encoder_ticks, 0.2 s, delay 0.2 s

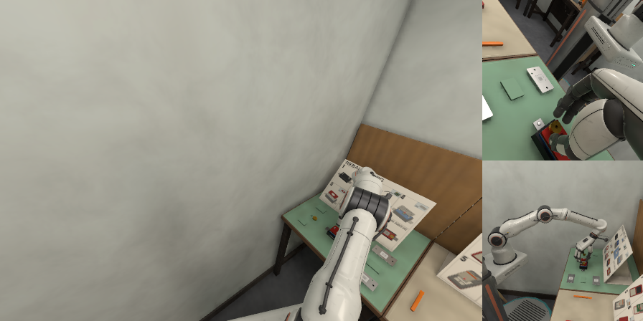R joints 49 63 52 -53 131 124, 411 -469 75, -3 2 -100, -77 64 4, 29, tips 20 42 177, 34 92 178, 9 92 178, -14 57 90, -31 56 81. Torso joints 556. Base. Camera 29 138 840, 82 -14 -56, -17 -99 0
2604,2765,2639,1439,3535,3461,29,20,42,177,34,92,178,9,92,178,-14,57,90,-31,56,81,556,0,0,2048

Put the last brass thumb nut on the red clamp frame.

2558,2697,2726,1383,3459,3355,36,21,39,176,34,95,178,9,95,178,-14,57,94,-30,56,83,556,0,0,2048
